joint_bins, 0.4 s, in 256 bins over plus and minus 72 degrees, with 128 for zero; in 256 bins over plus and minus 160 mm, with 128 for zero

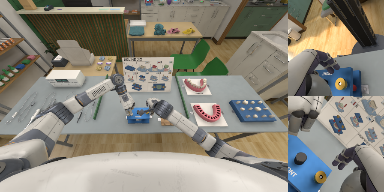R joints 16 24 -50 122 5 -82 44, 434 -40 122, 2 4 -100, 97 24 3, 57, tips 15 11 124, 23 83 125, 6 83 126, -10 40 66, -21 39 59. L joints 48 31 -62 90 90 -97 -98, 430 115 121, 3 -1 -100, 86 50 2, 57, tips 15 -11 125, 24 -83 125, 6 -83 125, -10 -40 66, -21 -39 59. Torso joints 872. Base. Head 0 54. Camera 124 1 713, 58 0 -81, 0 -100 0

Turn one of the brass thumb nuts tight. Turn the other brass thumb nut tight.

131 168 136 126 191 185 83 159 128 128 128 128 128 128 128 128 128 128 128 128 128 128 128 115 149 140 147 126 157 153 160 128 128 128 128 128 128 128 128 128 128 128 128 128 128 128 128 128 128 128 128 128
